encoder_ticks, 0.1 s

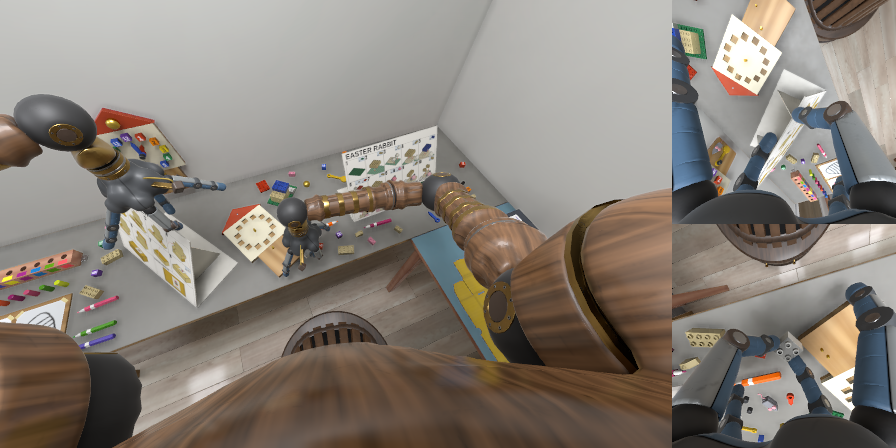R joints 26 57 -105 116 52 -95 53, 448 36 65, 3 -4 -100, 76 65 0, 25, tips 0 -21 177, 115 0 177, 0 23 178, -116 0 177. L joints 79 98 -91 133 95 -84 81, 483 363 344, 0 0 -100, -89 -46 0, 39, tips 0 29 179, 146 0 158, 0 -30 179, -144 0 159. Torso joints 389. Base. Camera 100 -9 857, 48 -9 -87, -18 -98 0
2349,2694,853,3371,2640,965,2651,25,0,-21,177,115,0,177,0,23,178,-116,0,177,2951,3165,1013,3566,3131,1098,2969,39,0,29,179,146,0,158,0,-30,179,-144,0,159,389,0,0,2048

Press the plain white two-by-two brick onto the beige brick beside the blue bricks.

2309,2724,897,3308,2680,983,2580,10,0,4,161,115,0,177,0,-15,152,-116,0,177,2951,3164,1012,3566,3131,1098,2969,39,0,29,179,146,0,158,0,-30,179,-147,0,157,390,0,0,2048
